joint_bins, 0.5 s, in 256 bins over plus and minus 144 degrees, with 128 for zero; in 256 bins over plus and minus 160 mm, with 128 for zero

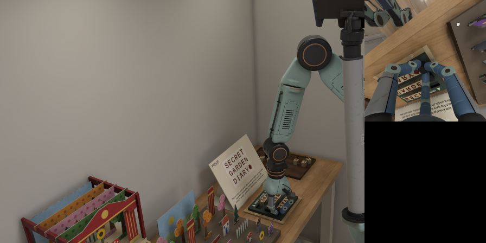R joints -53 31 131 -23 15 16, 197 293 38, 0 0 -100, 52 85 0, 13, tips 0 -18 146, 5 3 146, -16 10 146. Torso joints 287. Base. Camera -822 1017 943, 86 -33 -39, -40 -91 -10

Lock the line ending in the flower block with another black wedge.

128 129 128 127 128 129 32 128 123 129 132 131 129 123 132 129 128 128 128 128
